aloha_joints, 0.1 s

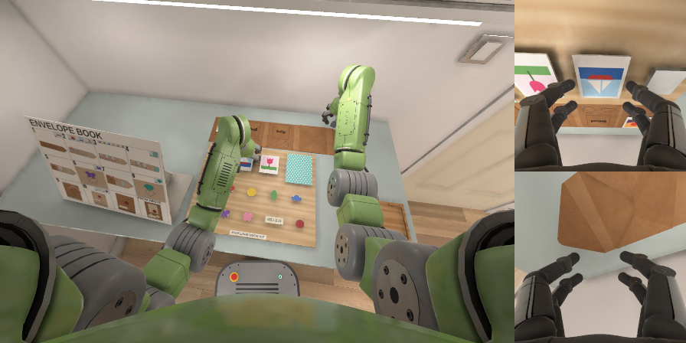R joints 9 24 33 57 132 119 72, 671 -325 82, 29 -19 -94, 55 84 0, 58, tips 18 -37 146, 18 37 146, -18 36 146, -18 -36 146. L joints -20 -10 52 76 135 120 60, 539 49 40, 34 -5 -94, 14 99 0, 74, tips 18 45 147, 18 -45 147, -18 -45 147, -18 45 147. Torso joints 672. Base. Head 0 60. Camera 100 -1 681, 50 0 -87, 0 -100 0
[-0.353, -0.183, 0.904, 1.324, 2.351, 2.098, 1.046, 0.58, 0.018, 0.045, 0.147, 0.018, -0.045, 0.147, -0.018, -0.045, 0.147, -0.018, 0.045, 0.147, 0.155, 0.423, 0.579, 1.003, 2.301, 2.070, 1.256, 0.46, 0.018, -0.037, 0.146, 0.018, 0.037, 0.146, -0.018, 0.036, 0.146, -0.018, -0.036, 0.146, 0.672, 0.000, 0.000, 0.000, -0.001, 1.050]

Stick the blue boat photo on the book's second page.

[-0.357, -0.189, 0.901, 1.333, 2.350, 2.091, 1.057, 0.50, 0.018, 0.037, 0.147, 0.018, -0.037, 0.147, -0.018, -0.037, 0.147, -0.018, 0.037, 0.147, 0.155, 0.423, 0.579, 1.003, 2.301, 2.071, 1.256, 0.55, 0.018, -0.044, 0.146, 0.018, 0.044, 0.146, -0.018, 0.044, 0.146, -0.018, -0.044, 0.146, 0.672, 0.000, 0.000, 0.000, -0.001, 1.048]
